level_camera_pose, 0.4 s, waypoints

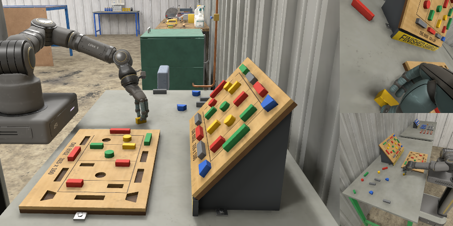R -108 405 1083, 0 100 0, 52 0 -85, 25, tips 13 20 105, 17 57 105, 3 59 105. Base. Camera 433, 0 34 94, 100 1 0
R473601521500600500552500415025t500500500i500500500m500500500 B500500500

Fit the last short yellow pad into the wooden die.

R473603521500600500552500415012t500506500i500492500m500493500
